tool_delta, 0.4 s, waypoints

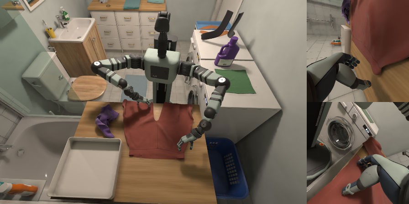R -83 980 683, 0 100 0, 100 0 -3, 77, tips 13 -6 104, 17 81 105, 3 86 105, -11 85 102. L 202 912 294, -2 83 -56, 100 1 -3, 57, tips 12 -4 104, 17 -74 105, 3 -75 105, -10 -75 102. Base. Camera 1821, 0 81 58, 100 0 0

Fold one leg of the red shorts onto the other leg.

R499523456501499500475t500511500i500488500m500488500r500489500 L500500500500500500501t500500500i500500500m500500500r500499500 B500500500
